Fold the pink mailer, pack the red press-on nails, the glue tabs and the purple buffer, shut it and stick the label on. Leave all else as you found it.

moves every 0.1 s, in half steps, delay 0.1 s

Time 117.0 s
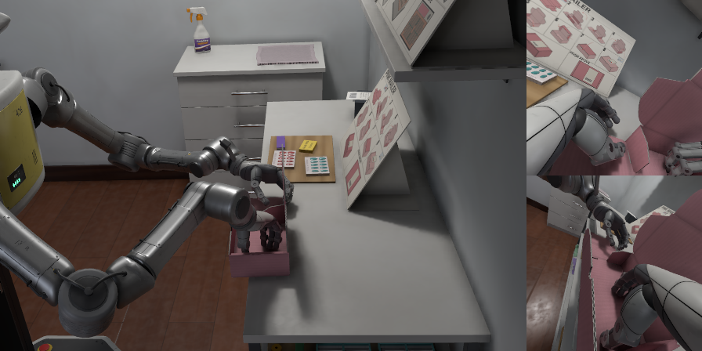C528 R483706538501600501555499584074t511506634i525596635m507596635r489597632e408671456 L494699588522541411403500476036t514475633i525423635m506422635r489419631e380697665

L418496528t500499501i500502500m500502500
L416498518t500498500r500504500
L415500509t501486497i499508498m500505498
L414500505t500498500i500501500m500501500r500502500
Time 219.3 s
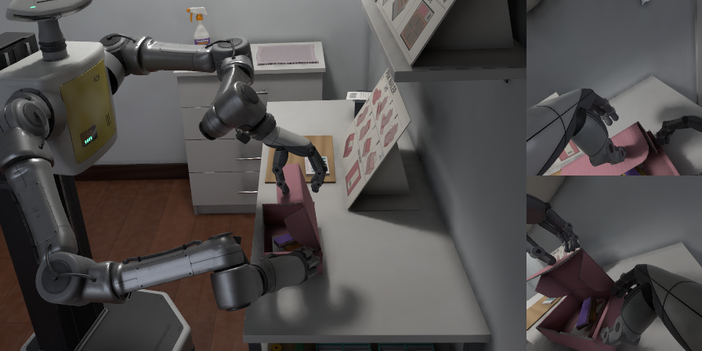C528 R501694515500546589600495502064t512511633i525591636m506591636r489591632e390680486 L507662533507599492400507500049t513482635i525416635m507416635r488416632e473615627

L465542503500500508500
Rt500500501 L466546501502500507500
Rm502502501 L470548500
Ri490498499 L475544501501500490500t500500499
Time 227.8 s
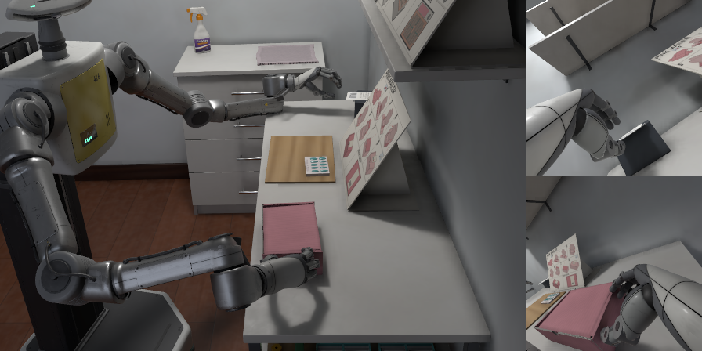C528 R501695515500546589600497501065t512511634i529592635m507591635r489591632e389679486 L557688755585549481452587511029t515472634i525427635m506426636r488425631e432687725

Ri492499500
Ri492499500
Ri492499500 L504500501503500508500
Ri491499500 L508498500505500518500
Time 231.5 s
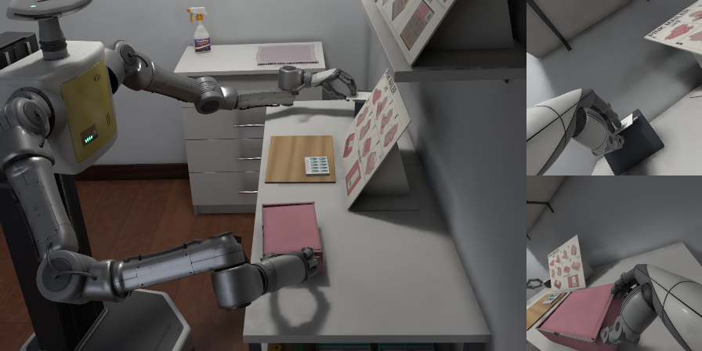C528 R501694516500546589600496502064t512511634i525591635m506591635r489591632e390679486 L569691750573567484435575515012t516462635i525434635m507435637r489436632e442676727

Rm501500501 Lt501496500i500505500r500506500
Lt501495500i500500499r500503500
Lt500496499i500502499m500501500r500503499
Ri491499500 Lt501493497i499505498m500502499
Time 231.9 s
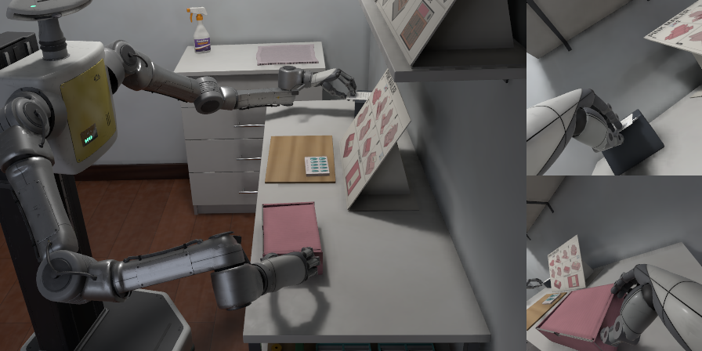C528 R501694516500546589600496502064t512511634i525591635m506591635r489591632e390679486 L569691750573567484435575515008t517459635i525436635m506435635r488439633e442676727

Lt501492497
Lt501491497i499507499m500504499r500505498
Lt500491497i499507498
Lt500490497m500504499
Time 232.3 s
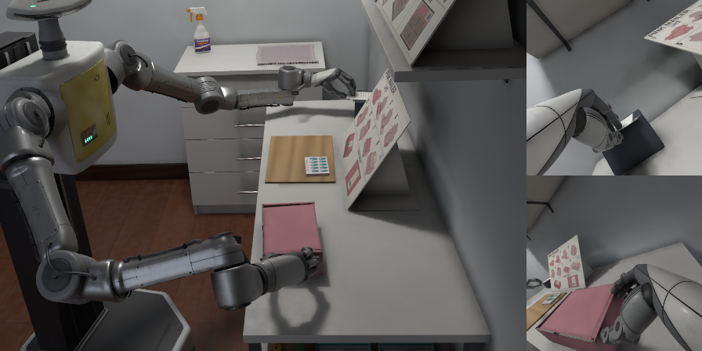C528 R501694516501546589600496502064t512511634i525591635m506591635r489591632e390679486 L569691750573566484435575515004t517457634i525438636m507436635r488439632e442676727

Lt500490496i499508497
L500502497t500489496m500504498
L490484502t500488496i499509497m500505498r500505498
L478460504t500489496i498510496e471504525
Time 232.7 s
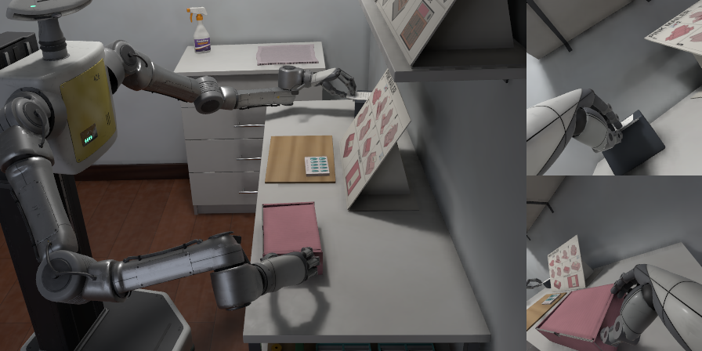C528 R501694516501546589600496502064t512511634i525591636m506591635r489591632e390679486 L569691750573566484435575515001t518455633i525438635m507437635r488440632e442676727

L472436504500500497500t499490496i498510496r501506497e466504531
L476420502498500493500t499490496m499503499r501502499
Rm501501500 L479424497497500489500t499491496
L473434491497500486500t499491497
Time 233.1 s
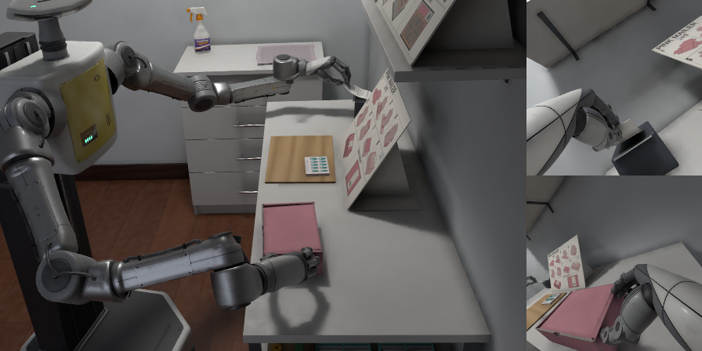C528 R501694516501546589600496502064t512511634i525591636m506591635r489591632e390680486 L564676751576563483438577514000t518452632i524441634m506439634r489445630e434676734

L454454488497502486500t499491497m500503499
L443474486497502486500t498491497
L457492488t498491496
L481498494498500496500t498490496
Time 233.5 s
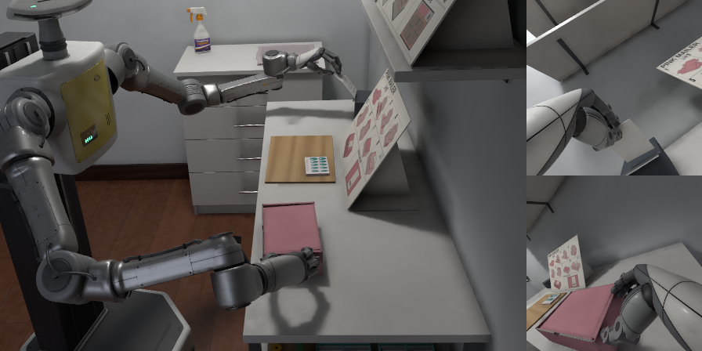C528 R501694516501546589600496502065t512511634i525592635m507592635r489591632e390680486 L554669749581557482445582513000t518452633i524441634m506439634r489444630e424682736

Lt498490496
Lt498491496
Lt497491496
Lt497491496
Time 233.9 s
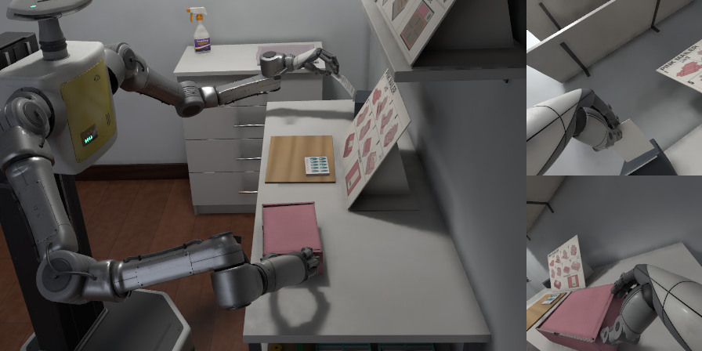C528 R501694516501546589600496502064t512511634i525591635m507591635r489591632e390679486 L554669749581556482445583512000t518453633i524441634m506439634r489444630e423683736

L491498486t497491497
L469498466t497491497i499507498
L445498447t497491497
L428496431t497491496m500503498
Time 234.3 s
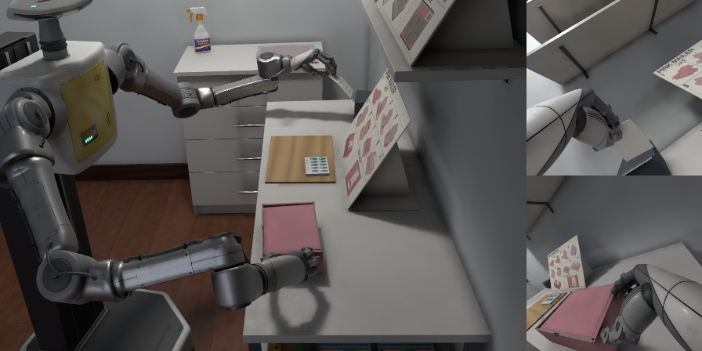C528 R501694516501546589600496502064t512511634i525591635m507591635r489591632e390679486 L550669744581556482445583512000t518453633i524441635m506439634r489444630e420684737

L422496423500498497500t496490496i499508497m500504498e410516524
L420496419500496497500t496490496e411502529
L424496417499496499500t496490496m500503499e418474545
L431494412499496499500t496490496
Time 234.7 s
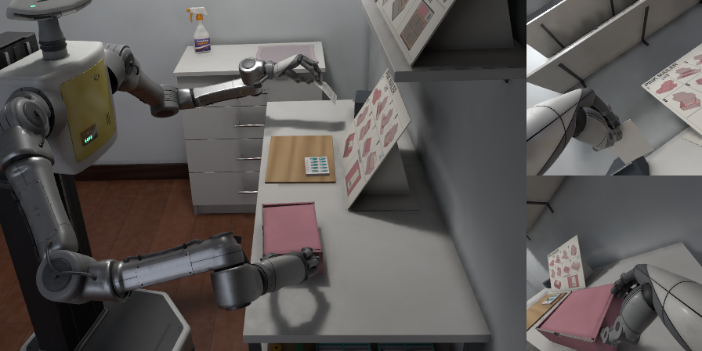C528 R501694516501546589600496502065t512511634i525591635m507591635r489591632e390679486 L533668727582555485446583510000t518453633i524441635m506440634r489444630e396683746

L439494404500498497500t496490496i499507497
L449496393500498497500t496490496
L460500390t495490496e530400541
L473500391500496500500t495490496e550444513
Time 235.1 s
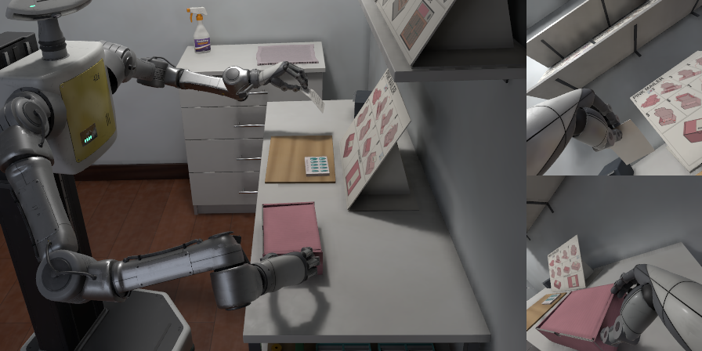C528 R501694516501546589600496502065t512511634i525592635m507592635r489591632e390679486 L523668709583554487447584508000t518453633i525441635m507439634r489444630e392664759

L481500390501496499500t495490496e559488492
L485500389501496499500t495490496e565518476
L487500387500496500500t495491496e568540464
Rm500500501 L488498386500496500500t495491496e571554452
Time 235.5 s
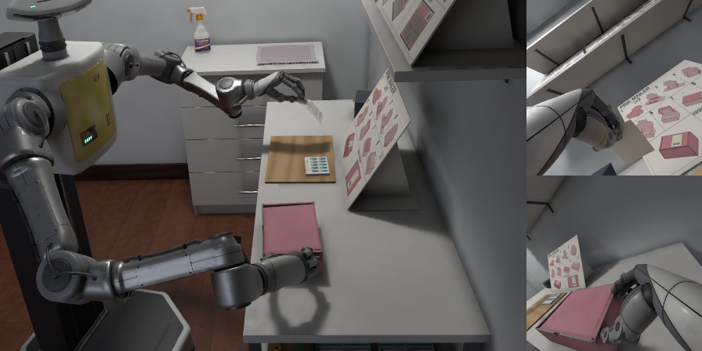C528 R501694516501546589600496502064t512511634i525591635m507591635r489591632e390680486 L519668686584553490448585507000t518453633i525441634m507439634r489444630e403659758

L488498386501496499500t494491496e570566439
L488500386501496499500t494490497e569572428
L488500386500496500500t494490497e567574418
L485500386499496499500t494490497e564574407
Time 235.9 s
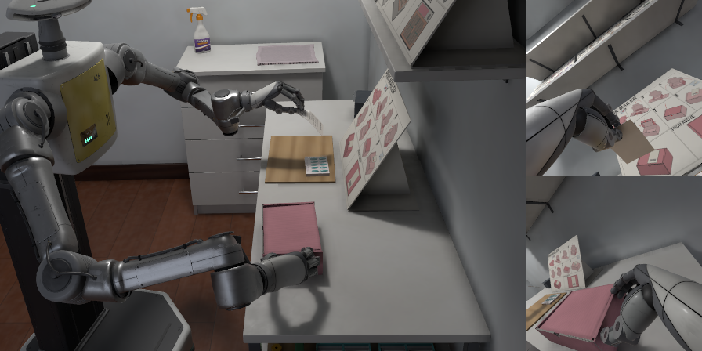C528 R501694516501546589600496502064t512511634i525591636m506591635r489591632e390679486 L517668663585552493448585505000t518453633i525442634m507440634r489444630e418672747

Ri492499499 L484500387499496499500t494490496e559570400
L481500388500496500500t494490496e553564394
L480500389501496499500t494490496e547558389
L475500388t494490496e540552385
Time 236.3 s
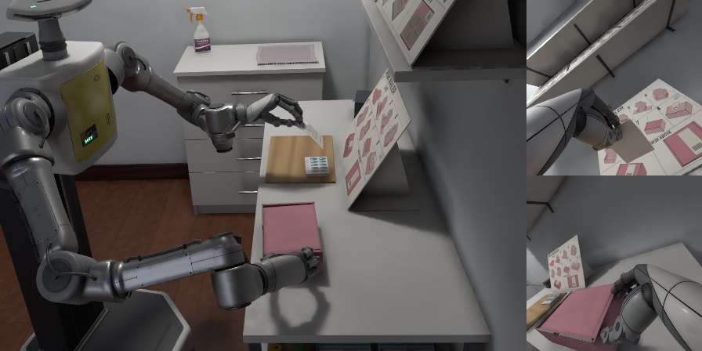C528 R501694516501546589600496502064t512510634i525591635m506591635r489591632e390679486 L514668637586551496449586503000t518453633i525441634m507439634r489444630e433690720

L474502389500496500500t494490496e534546382
L474500392499496499500t494490496e529536380
L473500391499496499500t494490496e523530380
Rm500501501 L471502392t494490496m500504499e517522383
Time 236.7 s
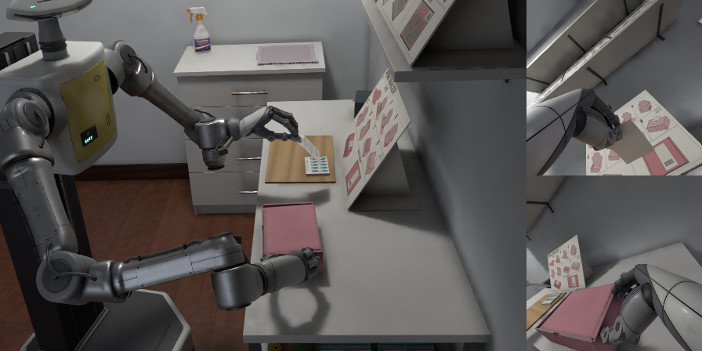C528 R501694515501546589600496502064t512511634i525591635m506591635r489591632e390679486 L509668617587550498450587501000t518453633i525441634m507439634r489444630e439697702

Ri491499500 L473502394500498500500t494490496e512516386
L474500392t494490496m500504498e508508388
L475502391t494490496e505502391
L477502392t494490496e503498397
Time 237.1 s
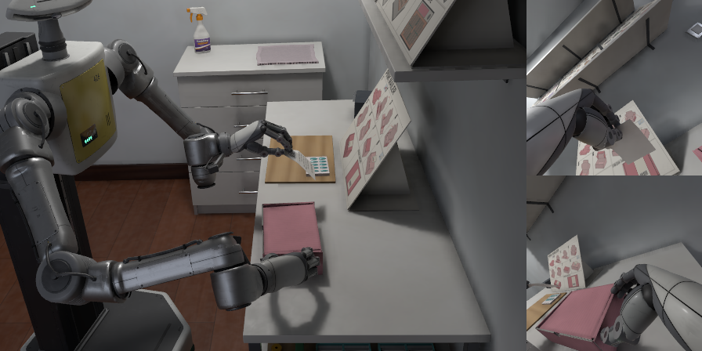C528 R501694515501546589600496502065t512511634i525591635m506591636r489591632e390679486 L504668592587550500450587500000t518453633i525441634m507440634r489444630e442701672

L478504393t494490496e498494398
L482504392t494490495e497488400
Rm501501500 L485506392t494490495e494484403
Ri491498500 L488506392t494490496e490480404
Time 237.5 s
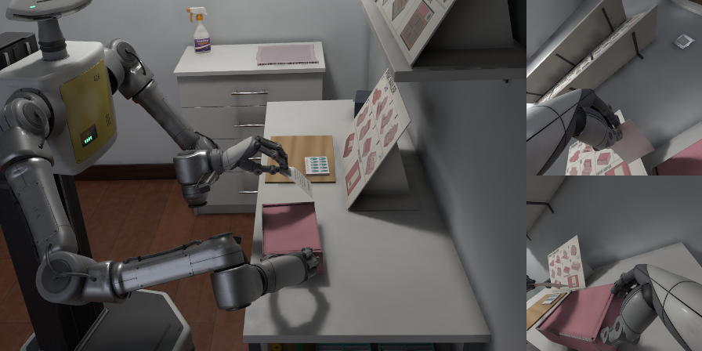C528 R501694515501546589600495502065t512511634i525592635m506591636r489591632e390679486 L500669572587550500450587500000t518453633i525441634m507440634r489444630e442699655

L488506394t494490497i499507498e490474407
L489506400t494489497e508456418
L490506413t494489496e524444432
L494504432t494489495e525446447
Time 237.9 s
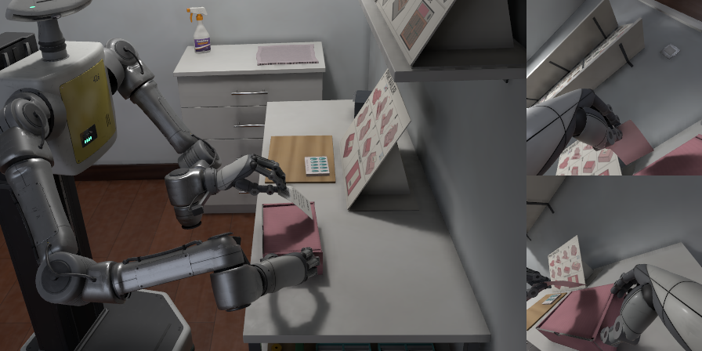C528 R501694515501546589600495502065t512511634i525592636m507592635r489591632e390680486 L498670550587549500451587500000t518453633i525441635m507440634r489444630e442693636

Rm499500500 L498504455t494489495i499508497m499504498e515464463
L499502480t494489495e508482483
Lt494489496e503496497
Ri492498499 Lt494489496i498507497
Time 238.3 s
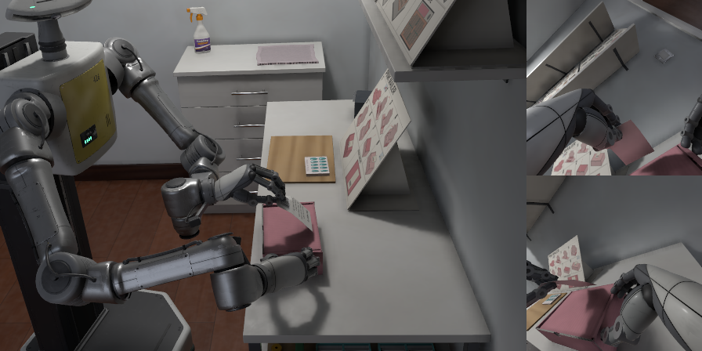C528 R501694515501546589600495502065t512511634i525591636m506592635r489591632e390680486 L497671541587550500450587500000t518453633i525442635m506440634r489444630e446685628

Lt494489495
Lt494489495
Lt494489495
Rm501499500 L503502503t494489496
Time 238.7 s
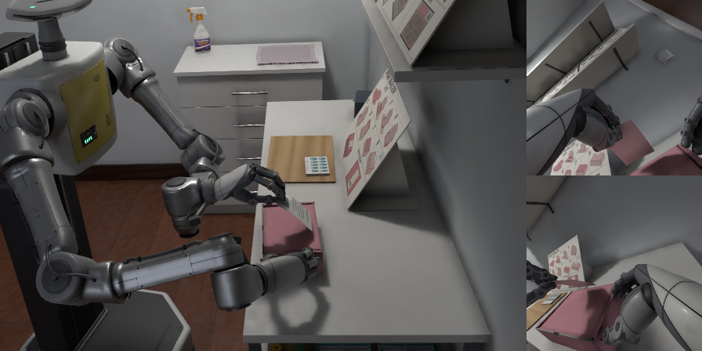C528 R501694515501546589600496502065t512511634i525592635m506592635r489591632e390680486 L497671542587550500450587500000t518453633i525442635m506440634r489444630e446685628

L504502504t494489496
Ri491497500 Lt494489496
Lt494489496
Lt494489496
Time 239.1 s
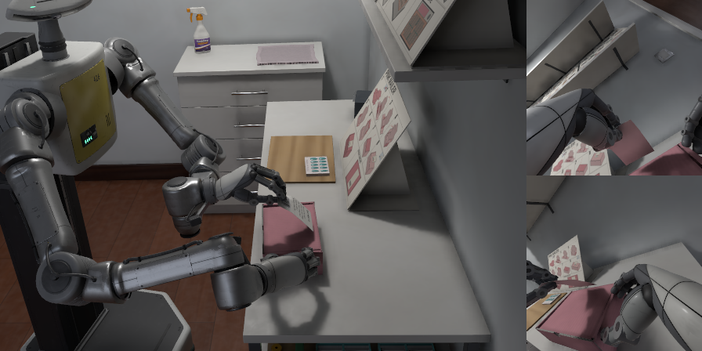C528 R501694515501546589600495502065t512511634i525591635m507591635r489591632e390680486 L498671542587550500450587500000t518453633i525442635m506440634r489444630e446685628

Ri493497500 Lt494489496
R499514501492492506500t501504500i498495500m500496500r500496500 L506508500497500500500t494489495e504496501
R500504503483480501500t501505500i499495500m500495500r500495500 L514520497492502500500t494489495e513490504
R503492503479470497500i499495500m500495500r500495500 L513528498489502500500t494489496i499508497e517486505
R502482504477468493500t501504500i499495500m500496500r500496500 L501528501t494489496e517484505
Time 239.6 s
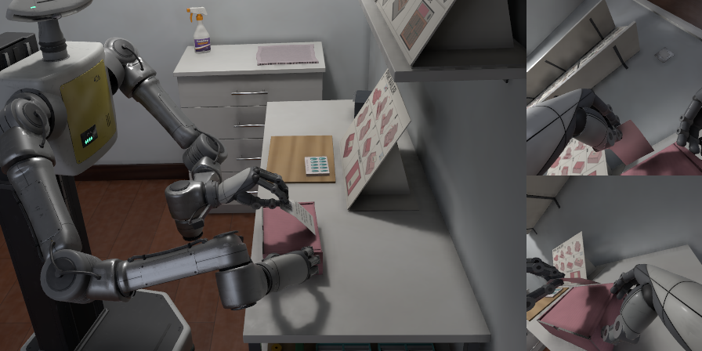C528 R501694515494551586599493511059t513514634i526591635m507587635r489587632e392678486 L500674541587550497450587498000t518453633i525442635m506440634r489444630e447685629

R500472508477468490500i499495500 L487524505t494489496e513486501
R502468507478468488500t500499500i500499500m500499500 L480524504t494488496e504494498
R505470510478468488500t500509499i500495499m500497499 L478526504t494488496e500498497
R509474511478468488500t501518497i499490499m500494499 L480530504t494489495i498507497e494502497
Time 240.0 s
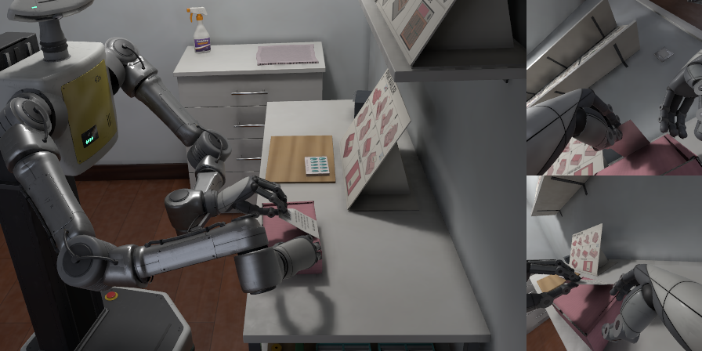C528 R501690515481565574593489534053t513516634i525586636m507584635r489585632e401670486 L498680541587550496450587496000t518453633i525442635m506440634r489444630e450682630

R512476514478468488500t500499500i500499500m500500501 L482530502t494489495e496500496
R512476516480468487500t499495501i500500501m500501501r500498500 L485530502t494489495e500496494
R514478518480468487500t498490502i501504501m500503501r499500500 L489520503t494489496e504494496
R514478518480468487500t499497500 L494508503t494489496i499508497
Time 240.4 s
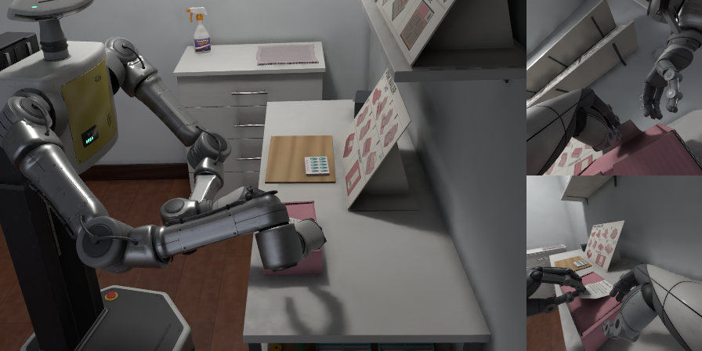C528 R503686517473576558582487556046t514520634i525583636m507582636r489584632e412661489 L495687541587550496450587496000t518453633i525442635m506440634r489444630e449682629

R512478519480468487500m500501500r500501500 Lt494489496m500504499
R511480518480470487500 Lt494488495
R512480519480470487500 Lt494488495
R511482521480468487500 Lt494488495i498507497
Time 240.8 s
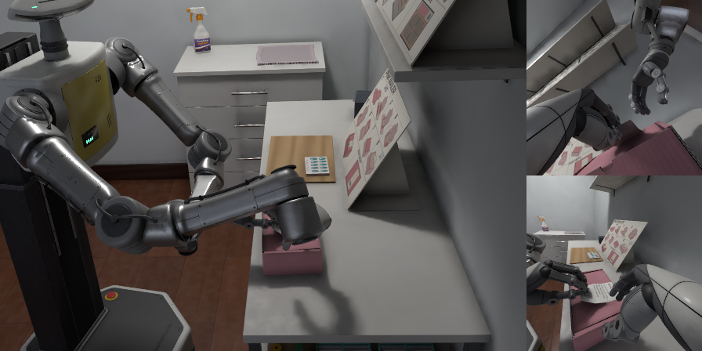C528 R507683520469587538564489576049t513518634i525584636m507583636r489584632e423652495 L494687541587550496450586496000t518453633i525442635m506440634r489444630e450682629

R508482524480468487500 Lt494488495
R508486527480468487500 Lt494488495
R504490528480470487500 Lt494488495i499508497
R501494528480470487500 Lt494489495
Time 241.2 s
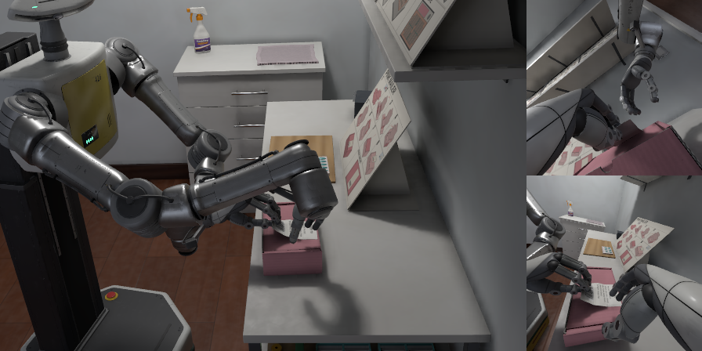C528 R509680524472594518544495590049t513518634i525584636m507583636r489584632e429646500 L494687541587550496450586496000t518453633i525442635m506440634r489444630e450682629

R497500530480468487500 Lt494488495
R496502531480468487500 Lt494488495
R494504530480468487500 Lt494488495
R494504530481470485500 Lt494488495
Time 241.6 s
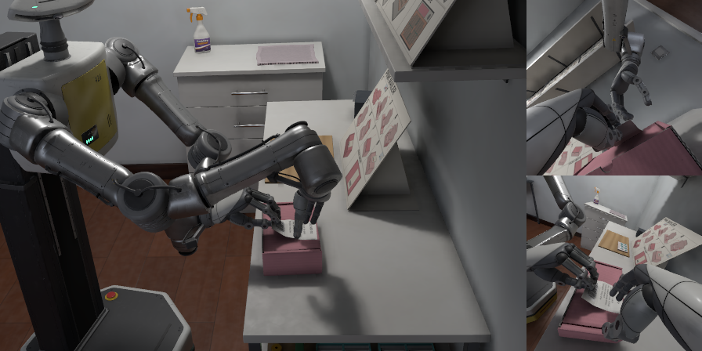C528 R509681529480598499522506597049t513518634i525584636m507583636r489584632e431646503 L494687541587550496450586496000t518454633i525442635m506440634r489444630e450682629

R494506530482470487500 Lt494488495
R493506529481470488500 Lt494488496
R494502522485478492500 Lt494488496
R496500510493490496500 Lt494488495
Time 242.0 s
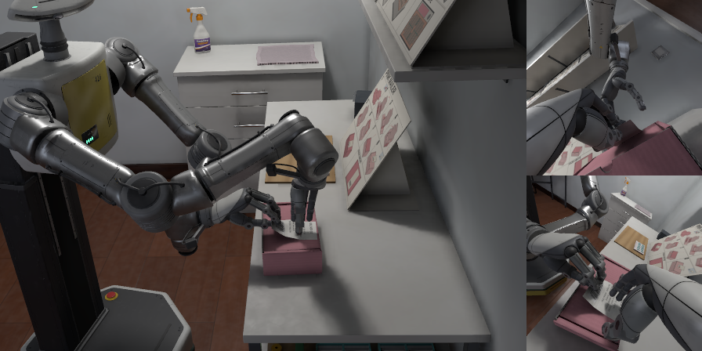C528 R508683533490598485505516599049t513518634i525584636m507583636r489584632e432647504 L494687541587550496450586496000t518454633i525442635m506440634r489444630e450682629

Lt494488495m500504498
Lt494488495
Lt494488495
Lt494488495
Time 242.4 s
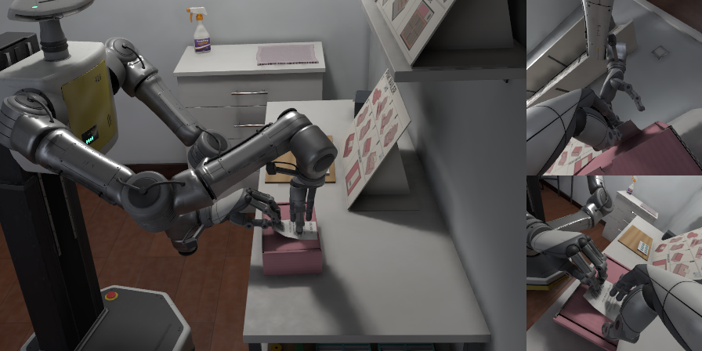C528 R508683533491598483502517598049t513518634i525584636m507583636r489584632e432647505 L494687541587550496450586496000t518453633i525442635m506440634r489444630e450682629

Lt494488495
L496496504t494488495
Lt494488495
Lt494488495
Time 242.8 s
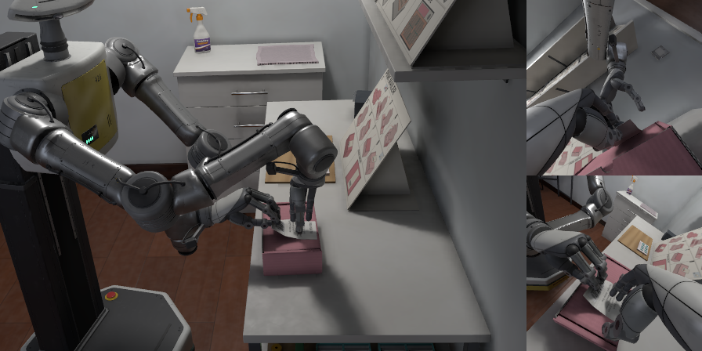C528 R508683533491598483503517598049t513518634i525584636m507583636r489584632e432647505 L494687541587550496450586496000t518453633i525442635m506440634r489444630e450682629

Lt494488495
Lt494488495
R497500503 Lt494488495
R497512503 Lt494488496
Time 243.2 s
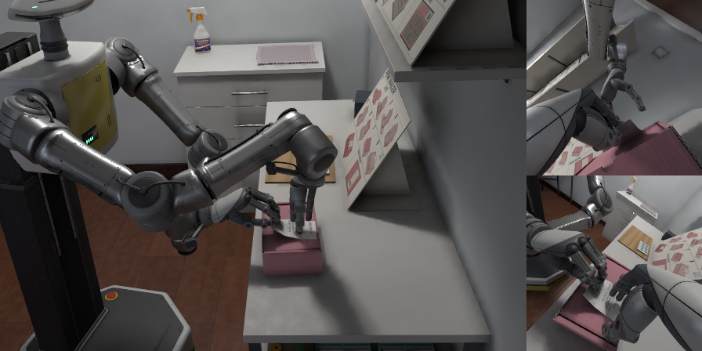C528 R508683533491598483503517598049t513518634i525584636m507583636r489584632e432647505 L494687541587550496450586496000t518453633i525442635m506440634r489444630e450682629

R497526503 Lt494488496
R497532503 Lt494488495
R499532501 L500498503t494488495
R499530501 L501498501t494488495
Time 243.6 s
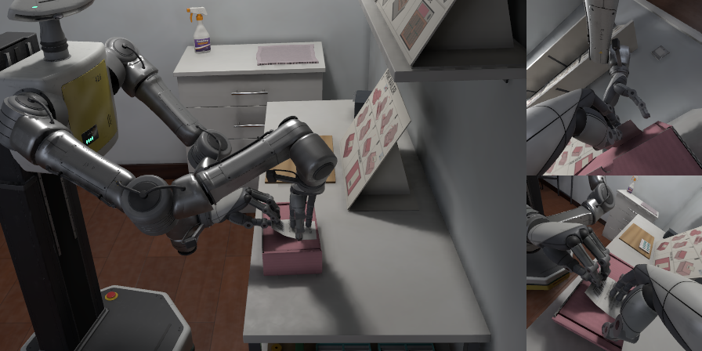C528 R508688533491598483503517598049t513518634i525583636m507583636r489584632e431649505 L494687541586550496450586496000t518454633i525442635m506440634r489444630e450682629

R497528500 L501496501t494487495
R497526500i499502500 Lt494487495
Rm500502501 Lt494486494
R497524497i499504500m500503501 Lt494486494
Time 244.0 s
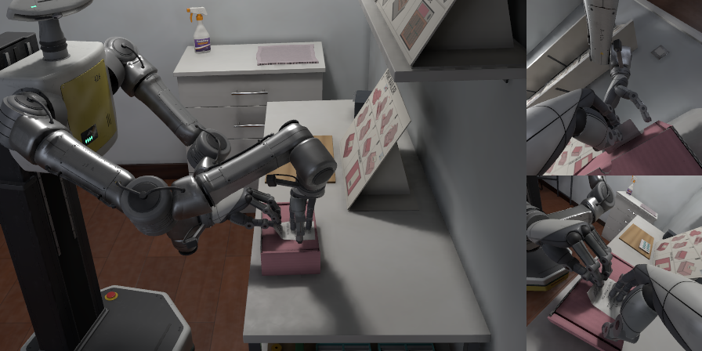C528 R508690534491598485502515599046t513518634i526580634m507581634r489584631e431650506 L494687541586550496450586496000t518455634i525442635m506440634r489444630e450682629

Ri499505501m500504501 Lt494486494
Ri498506501m500505502 Lt494486495
Ri498507502m500506502 Lt494486495
L501500501500500500500t494486495
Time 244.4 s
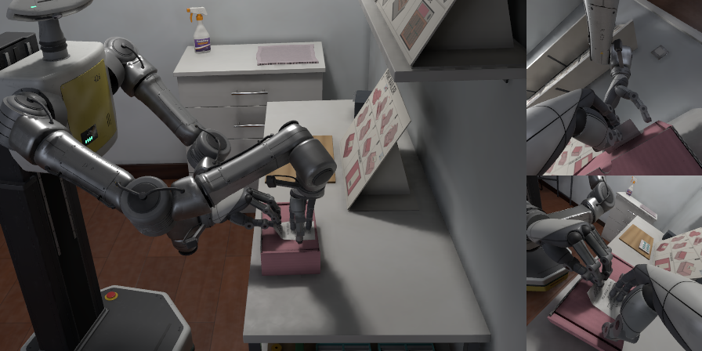C528 R508690534491599486502515599046t513518634i525581634m507581634r489584631e431651506 L494687541586550496450586496000t518455634i525442635m506440634r489444630e450682629

Ri498508502m500506503r500501500 Lt494486494i498507497
Rm500506503 Lt494486495
Ri498508501m500507503 Lt494487495
Ri499509501 L501500501t494487495
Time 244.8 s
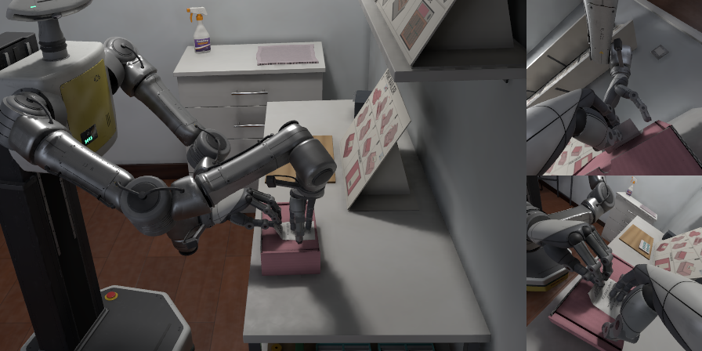C528 R508690534491599486502515599047t513518634i525581635m506582634r489585631e431650506 L494687541586550496450586496000t518454634i525442635m507440635r489444630e450682629

Lt494487495
Ri499510501m501508503 Lt494487495
Lt494487495
Ri499511501 Lt495488495i499507497m500504498
R499526499m501509503 Lt498495498i500503499m500502499
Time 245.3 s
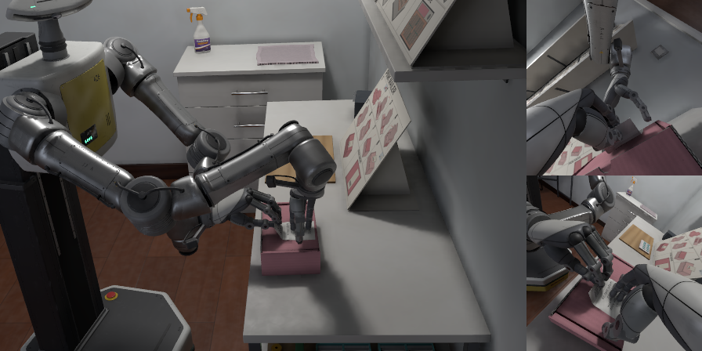C528 R508690534491599486502515599047t513518634i525582635m506582634r489585631e431650506 L495688541586550496450586496000t518454634i525442635m507440635r489443630e450682629

R497530500i499511501 Lt500501500i500499500m500499500r500499500
R497532500m500509504 L494496503
Ri499511501 L486494503t500501500m500499500r500499500
Ri499512501m500510504 L479492502t500501500i500499500m500499500r500499500
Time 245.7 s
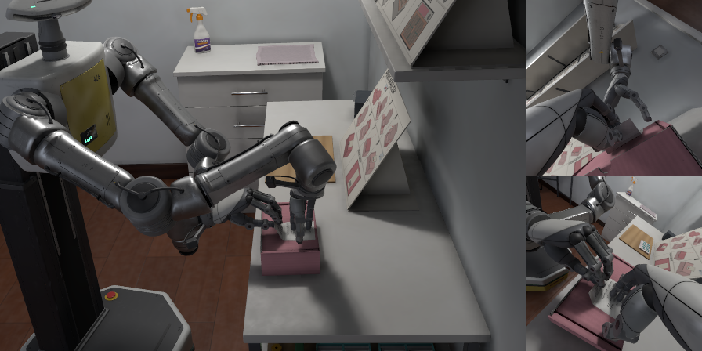C528 R508690534492599486502514599048t513518634i525582635m507582634r489585631e431651506 L494687541586550496450586496000t518455634i525440635m507439635r489442631e450682629

R497532500493500502500 L476494502t500501499i500498500m500498500r500498500e503494494
Ri499512501m500511504 L476492502t500501498i500494500m500494500r500493500e508486494
Ri499513501 L475490504t499504497i500491500m500491500r500489501e507488493
Rm500511504 L470490503t499505497i500492500r500489501e504490493
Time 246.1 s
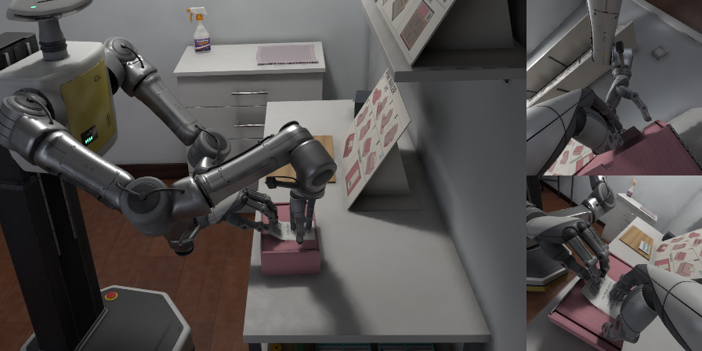C528 R508690534492599486502514599048t513518634i525583635m507582635r489585631e431651505 L492688542586550496450586496012t516465635i525438635m507436635r489440630e450681629

Rm498511504 L467492500t500503498e502492491
L473492500t500501498e500494492
Ri499507500m498511504 Lt500499498i500499500
Rm497511504 Lt500498498
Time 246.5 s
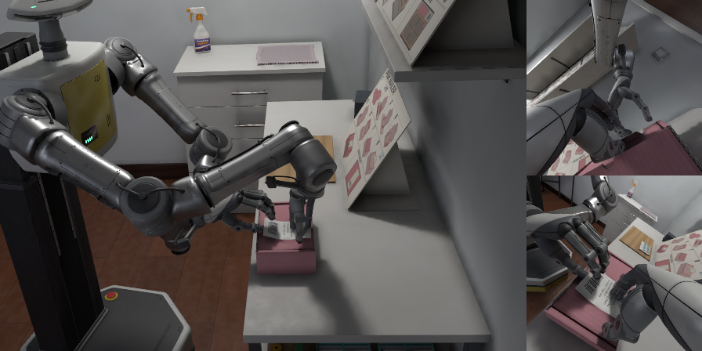C528 R508689534492599487501514599051t513518634i525587636m508583635r489585631e431651505 L489687542587549497450587496026t515472634i525430635m507429635r489429631e451679628

Ri500505500m497511504 Lt501497499
hold
Ri500504500m496512504 Lt501496499
Ri500503501 Lt500499501
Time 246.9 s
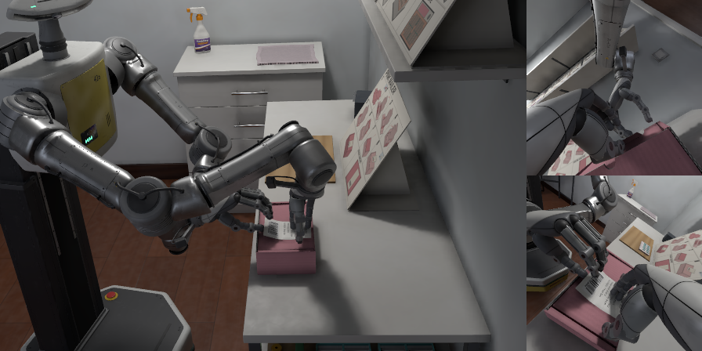C528 R508689534492599487501514599051t513518634i524587636m507583635r489585631e431651506 L486686542587550496450587496025t515470633i525430635m507429635r489429631e451679628

Ri501502501m496512504
hold
Ri502501500
L503502500
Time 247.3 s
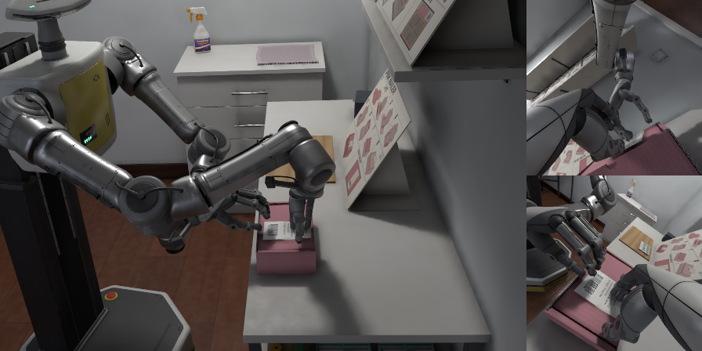C528 R508689534492599487502513599051t513518634i524587636m506583635r489585631e431651506 L486686542587550496450586496024t515470634i525430635m507429635r489429631e451679627

Ri502500500 L504502498
Rm498513505 L506504497
Ri501499501
hold
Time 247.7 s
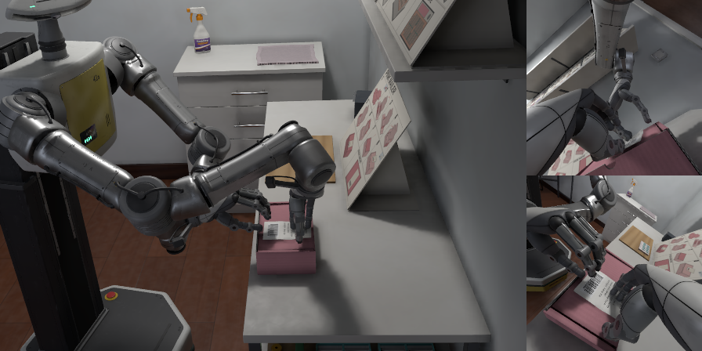C528 R508690534492599487502514599050t513518634i525586636m506583635r489585631e431651506 L487686541586550496450586496024t515470634i525430635m507429635r489429631e451679627

Ri501499500 L501500501
Ri501498500m498514505 Lt500501500i500498500m500499500r500498500
R498520496 L502488513t499505500i500495500m500495500r500495500e503506514
R498500496m498515505 L500470533t499508500i500492500m500493500r500492500e503520532
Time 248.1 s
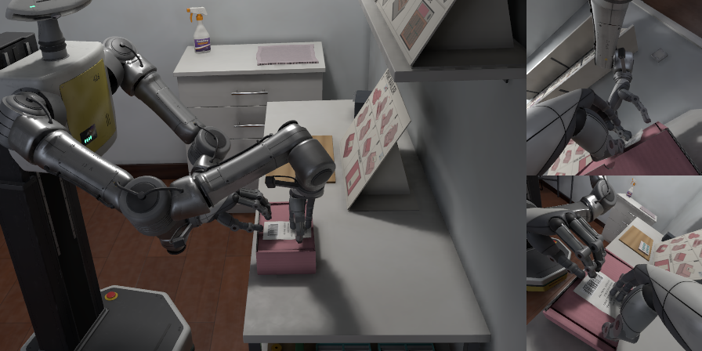C528 R508689534492599486502514599049t513518634i526585636m506583635r489585631e431651505 L487686542586550496450586496027t515471634i525428635m507427635r489427631e451680628

R489486498m499514504 L508460556502500504500e501534555
R476478502i499499500 L519458577502500513500e500542571
R459476506m500508501 L528460588502502518500t500501500e510530577
R449480508m501494498e472506466 L534464591504502522500e522512577
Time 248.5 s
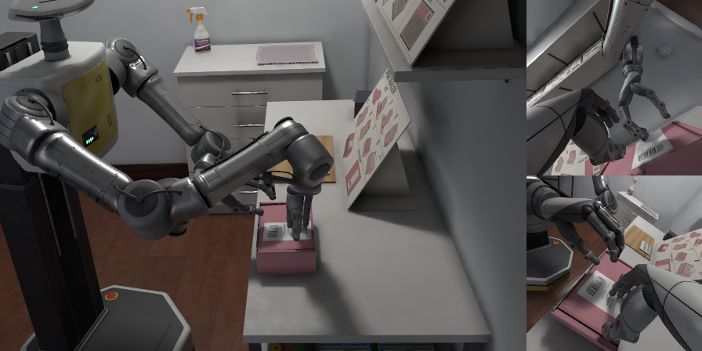C528 R505686533491598484502516599055t513518634i525584636m505596639r489585631e430650503 L490679553583556496444583498039t514477634i525421635m507422635r489421631e451685637

R445490507m502489496e467500459 L541472589504502525500e526500575
R446494505m502489496e466498460 L546480586505502527500e519502571
R455506505m501494498 L552486583505502527500e501516564
R465522506 L553490578504500525500
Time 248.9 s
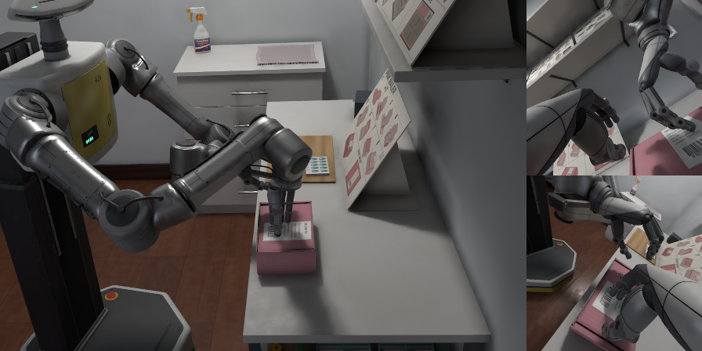C528 R494685534492598483502518598050t513518634i525583636m507585635r489585631e421652493 L499674573568573496427569502040t514477634i525421635m507422635r489420631e455688657

R479536505 L548494569504500522500
R490538502 L541496556504500520500
R496530502 L526496537503500511500
L511498518502500504500
